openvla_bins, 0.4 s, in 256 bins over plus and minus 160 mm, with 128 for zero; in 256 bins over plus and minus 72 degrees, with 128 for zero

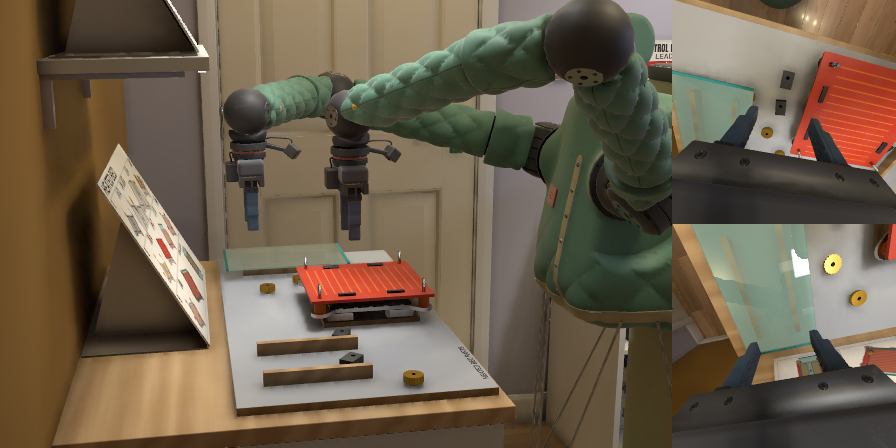R -163 -9 1707, 2 97 23, 16 23 -96, 69. L 26 8 1620, 1 97 23, 16 23 -96, 70. Base. Camera 501, -1 -97 -23

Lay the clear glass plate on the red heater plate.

128 128 128 128 128 128 161 128 128 128 128 128 128 162 134 82 128
